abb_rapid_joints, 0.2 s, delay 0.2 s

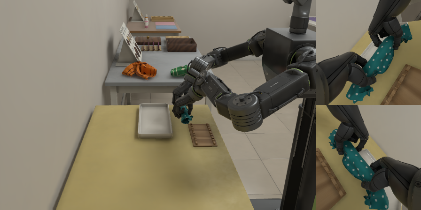R joints 53 45 -66 120 41 -71 51, 482 -95 93, -3 6 -100, 94 35 0, 14, tips 13 24 105, 20 52 105, 5 49 105, -9 34 54, -18 33 49. L joints 67 30 -83 114 38 -73 68, 482 0 93, -2 -6 -100, -94 33 0, 18, tips 14 -22 105, 21 -50 106, 5 -56 105, -8 -34 54, -18 -33 49. Torso joints 691. Base. Camera 625 1224 663, -3 -92 -39, -100 3 1
T_ROB_R: MoveAbsJ [52.8,45.4,-66.4,120.4,40.6,-71.2,51.0], vmax, fine, tool0;
T_ROB_R: g_MoveTo 13.7;
T_ROB_R: Set_thumb [12.8,24.0,104.7];
T_ROB_R: Set_index [19.9,51.5,105.0];
T_ROB_R: Set_middle [4.9,49.1,105.1];
T_ROB_R: Set_ring [-8.7,34.2,54.3];
T_ROB_R: Set_little [-17.6,32.6,48.8];
T_ROB_L: MoveAbsJ [67.0,30.4,-83.5,114.0,37.6,-73.4,67.6], vmax, fine, tool0;
T_ROB_L: g_MoveTo 18.3;
T_ROB_L: Set_thumb [13.7,-22.3,105.0];
T_ROB_L: Set_index [20.5,-50.3,106.5];
T_ROB_L: Set_middle [5.4,-56.2,104.7];
T_ROB_L: Set_ring [-8.1,-34.2,54.4];
T_ROB_L: Set_little [-17.7,-33.3,49.2];
Set_torso [690.7];
Set_base [0.0,0.0,0.0];

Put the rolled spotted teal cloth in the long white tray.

T_ROB_R: MoveAbsJ [56.3,46.0,-64.4,105.3,49.9,-63.0,37.3], vmax, fine, tool0;
T_ROB_R: g_MoveTo 12.2;
T_ROB_R: Set_thumb [12.4,25.3,104.4];
T_ROB_R: Set_index [19.9,51.3,105.6];
T_ROB_R: Set_ring [-8.7,34.2,54.6];
T_ROB_R: Set_little [-17.2,32.6,48.7];
T_ROB_L: MoveAbsJ [72.2,19.0,-85.3,93.4,43.2,-66.3,61.9], vmax, fine, tool0;
T_ROB_L: g_MoveTo 3.2;
T_ROB_L: Set_thumb [12.8,-25.7,104.5];
T_ROB_L: Set_index [19.9,-46.5,105.4];
T_ROB_L: Set_middle [5.4,-56.0,104.6];
T_ROB_L: Set_ring [-8.1,-34.2,54.6];
T_ROB_L: Set_little [-17.5,-33.3,49.2];
Set_base [0.0,0.1,0.0];
